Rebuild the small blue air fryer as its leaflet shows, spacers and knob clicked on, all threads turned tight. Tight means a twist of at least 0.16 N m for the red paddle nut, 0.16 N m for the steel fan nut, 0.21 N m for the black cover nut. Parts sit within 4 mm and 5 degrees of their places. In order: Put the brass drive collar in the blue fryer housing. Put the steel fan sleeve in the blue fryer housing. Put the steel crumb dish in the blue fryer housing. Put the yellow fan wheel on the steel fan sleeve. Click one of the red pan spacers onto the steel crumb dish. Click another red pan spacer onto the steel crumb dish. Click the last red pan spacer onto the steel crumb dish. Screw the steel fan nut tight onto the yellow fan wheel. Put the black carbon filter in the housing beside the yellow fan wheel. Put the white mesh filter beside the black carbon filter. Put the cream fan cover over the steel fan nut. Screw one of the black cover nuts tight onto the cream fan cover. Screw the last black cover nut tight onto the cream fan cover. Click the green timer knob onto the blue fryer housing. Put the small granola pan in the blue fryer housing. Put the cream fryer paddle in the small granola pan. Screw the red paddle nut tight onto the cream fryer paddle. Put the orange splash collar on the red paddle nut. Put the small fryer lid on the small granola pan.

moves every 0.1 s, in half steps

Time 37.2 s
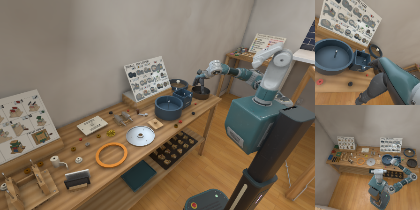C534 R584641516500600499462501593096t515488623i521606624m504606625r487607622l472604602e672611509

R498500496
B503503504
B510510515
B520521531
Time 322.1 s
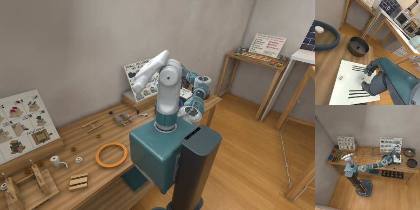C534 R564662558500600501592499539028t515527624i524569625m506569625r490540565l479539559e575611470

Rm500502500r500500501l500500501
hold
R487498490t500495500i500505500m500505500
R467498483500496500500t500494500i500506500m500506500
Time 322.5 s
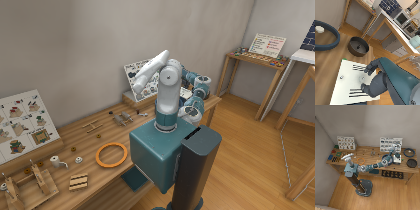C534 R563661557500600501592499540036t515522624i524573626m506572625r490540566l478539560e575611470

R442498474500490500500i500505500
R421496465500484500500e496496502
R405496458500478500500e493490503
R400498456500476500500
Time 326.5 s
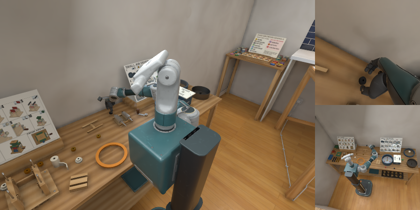C534 R419695513499600500442500582043t515518624i524576626m506576625r490540566l478539560e512625470

R507532501
R506538500501498497500
R502526499
R500514496
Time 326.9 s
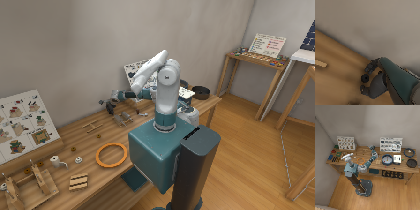C534 R420702513501600500441500581043t515518624i524576626m506576625r490540566l478539560e511628469

hold
hold
hold
R501498497t500505500i500494500m500495500
hold
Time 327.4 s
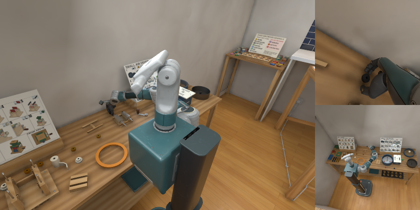C534 R420702513501600500441500581039t515520624i524573626m506574625r490540566l478539560e511629469

Ri500494500
Rt500504500i500494500m500495500
Ri500494500m500495500
Rt500503500i500494500m500495500
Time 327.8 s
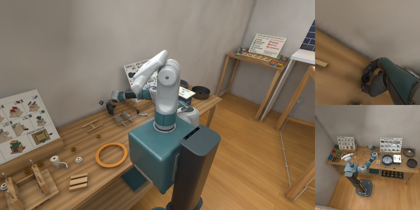C534 R420702513501600500441500581028t515524624i524566626m506568625r490540566l478539560e511629469

Rt500503500i500494500m500495500
Rt500503500i500494500m500495500
Rt500504500i500494499m500495500
Rt500499500i500498499m500498500
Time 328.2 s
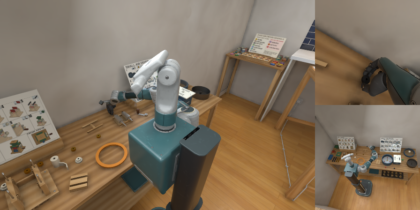C534 R420702513501600500441500581021t515526624i524560626m506563626r490540566l478539560e511629469

Rt500505499i499497499m500499499l501500499
Rt501510497i499496498m500497498r500500497l501500497
Rt501515497i499494499m500495498
Rt501513497i499494498r500500497
